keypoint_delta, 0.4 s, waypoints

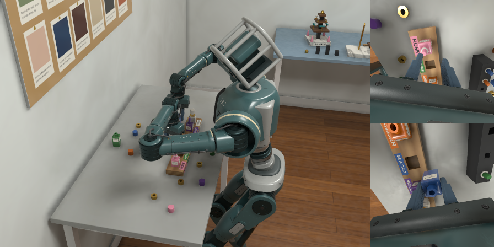R -41 1091 1765, 0 100 0, -98 0 17, 34. L -64 1079 1513, 0 100 0, -82 0 57, 40. Base. Camera 1208, 0 54 84, 100 0 0

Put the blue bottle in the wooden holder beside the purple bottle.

R542529457467499505534499495 L466505405492501453510500547 B500500500
